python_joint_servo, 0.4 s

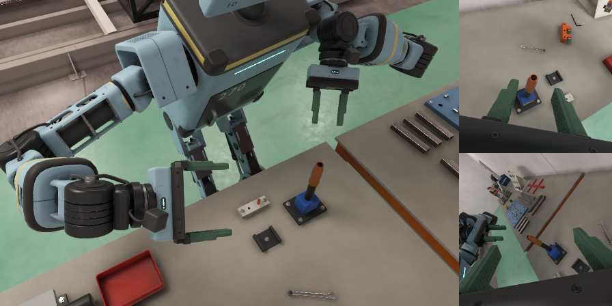R joints 52 82 -4 106 -36 66 -16, 455 -340 1184, 34 89 -31, 70 -46 -55, 100. L joints 107 28 -57 140 -116 93 60, 391 14 1114, 54 -51 -67, -69 -73 0, 46. Torso joints 417. Base. Camera 708 -525 1691, -50 39 -77, 60 80 2
right.servo_j([0.915, 1.430, -0.062, 1.846, -0.628, 1.146, -0.275])
right.gripper.move(0.100)
left.servo_j([1.864, 0.484, -0.997, 2.443, -2.031, 1.618, 1.040])
left.gripper.move(0.046)
torso.move(0.417)
base.move(0.000, 0.000, 0.000)

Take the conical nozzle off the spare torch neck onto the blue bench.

right.servo_j([1.225, 1.334, -0.325, 1.805, -0.817, 1.228, 0.126])
right.gripper.move(0.096)
left.servo_j([1.779, 0.472, -1.108, 2.431, -2.188, 1.578, 1.035])
